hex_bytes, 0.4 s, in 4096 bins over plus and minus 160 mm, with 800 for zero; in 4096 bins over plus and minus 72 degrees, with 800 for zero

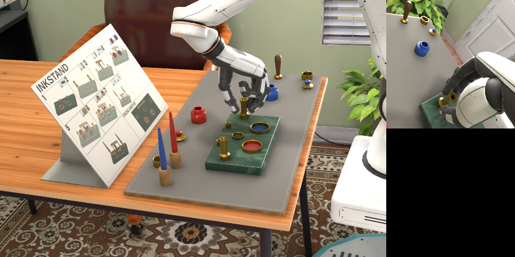R 77 693 1316, -1 100 -1, 96 1 27, 21, tips 21 45 176, 34 88 178, 9 87 178, -14 56 90, -31 56 82. Camera 1513, -4 50 87, 100 8 0

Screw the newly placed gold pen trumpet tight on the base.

7FB8008028048022DFD828008008008008008008008008007F380C81C800800800
